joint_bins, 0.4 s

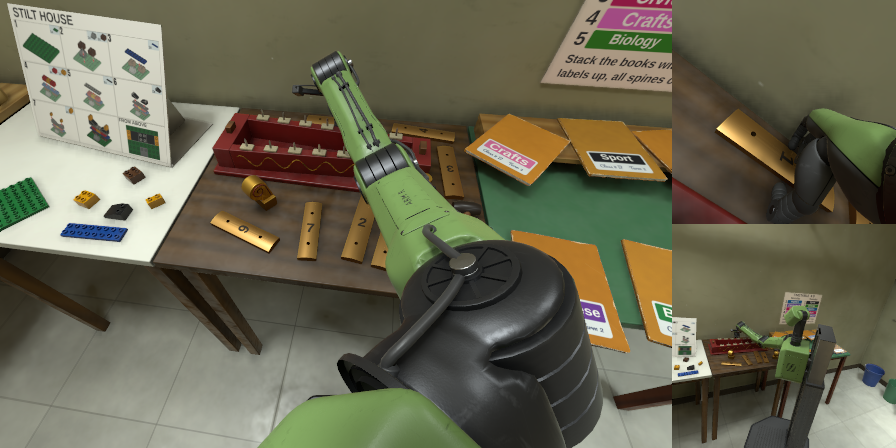R joints 50 37 48 -74 29, 605 -590 7, -8 -7 -99, 58 -82 1, 32, tips 16 15 108, 16 79 108, 6 44 74, -10 40 66. Torso joints 509. Base. Head -46 53. Camera 101 -53 516, 42 -43 -80, -72 -70 0

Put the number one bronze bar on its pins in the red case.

121 128 142 119 131 86 128 128 128 128 128 128 128 128 128 128 128 128 128 128 128 128 128 128
